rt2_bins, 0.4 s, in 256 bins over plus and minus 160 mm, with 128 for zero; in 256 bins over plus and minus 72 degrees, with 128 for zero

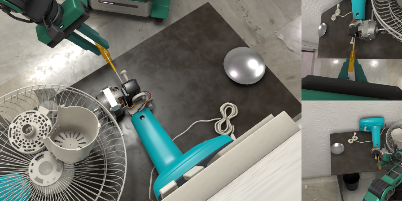R 977 153 84, -9 52 -85, 51 -71 -49, 19. Camera 1404 372 901, -34 -6 -94, -17 98 0

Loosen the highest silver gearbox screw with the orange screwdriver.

0 128 129 129 103 108 135 255
